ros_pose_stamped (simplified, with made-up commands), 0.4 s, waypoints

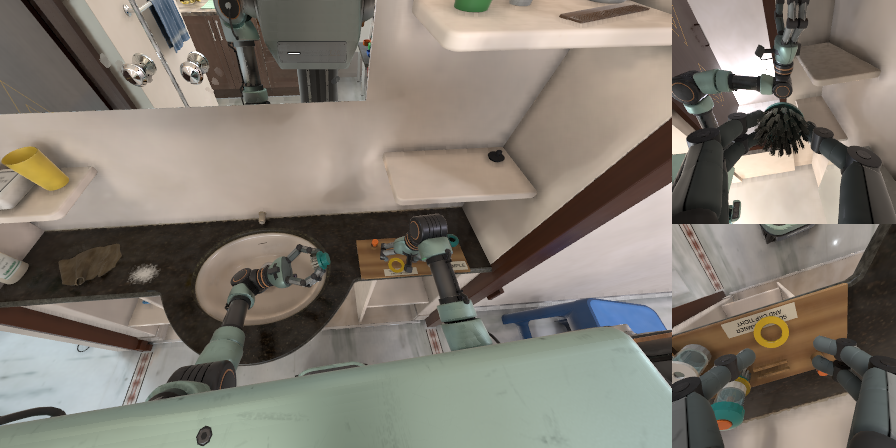R 457 -267 889, 17 6 -98, 28 95 11, 60, tips 0 -39 138, 12 38 139, -12 38 139. L 422 2 1011, 0 -93 37, 99 7 16, 39, tips 0 28 145, 12 -28 146, -12 -28 146. Base. Camera 125 -11 1604, 57 -8 -82, -14 -99 0
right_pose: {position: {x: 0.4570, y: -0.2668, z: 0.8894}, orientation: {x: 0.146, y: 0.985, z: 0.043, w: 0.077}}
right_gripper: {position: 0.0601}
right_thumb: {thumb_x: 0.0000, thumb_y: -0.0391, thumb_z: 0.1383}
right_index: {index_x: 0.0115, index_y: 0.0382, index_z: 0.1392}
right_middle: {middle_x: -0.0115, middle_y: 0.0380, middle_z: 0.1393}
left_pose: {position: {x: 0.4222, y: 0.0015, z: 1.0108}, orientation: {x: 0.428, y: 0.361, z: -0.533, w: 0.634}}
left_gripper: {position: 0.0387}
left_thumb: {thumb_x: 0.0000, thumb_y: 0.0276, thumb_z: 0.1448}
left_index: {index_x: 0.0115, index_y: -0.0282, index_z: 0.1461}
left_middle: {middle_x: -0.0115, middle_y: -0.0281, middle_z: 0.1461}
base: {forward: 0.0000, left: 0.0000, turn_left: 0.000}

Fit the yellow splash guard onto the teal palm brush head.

right_pose: {position: {x: 0.4606, y: -0.2821, z: 0.8795}, orientation: {x: 0.165, y: 0.982, z: 0.000, w: 0.088}}
right_gripper: {position: 0.0603}
right_thumb: {thumb_x: 0.0000, thumb_y: -0.0398, thumb_z: 0.1388}
right_index: {index_x: 0.0115, index_y: 0.0382, index_z: 0.1394}
right_middle: {middle_x: -0.0115, middle_y: 0.0383, middle_z: 0.1393}
left_pose: {position: {x: 0.4222, y: 0.0013, z: 1.0109}, orientation: {x: 0.428, y: 0.361, z: -0.533, w: 0.634}}
left_gripper: {position: 0.0242}
left_thumb: {thumb_x: 0.0000, thumb_y: 0.0039, thumb_z: 0.1359}
left_index: {index_x: 0.0115, index_y: -0.0085, index_z: 0.1402}
left_middle: {middle_x: -0.0115, middle_y: -0.0083, middle_z: 0.1402}
base: {forward: -0.0001, left: 0.0002, turn_left: 0.000}
